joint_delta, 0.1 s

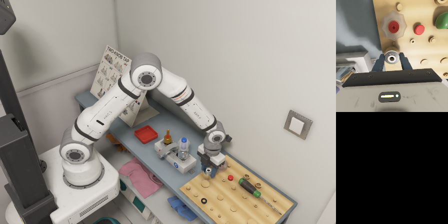R joints 38 35 107 0 38 -36, 468 -315 892, -1 0 -100, -2 -100 0, 43. Torso joints 513. Base. Camera -249 -807 1873, 54 57 -62, 74 -68 2

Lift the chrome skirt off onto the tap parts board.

R499501501500499501515 B500500500
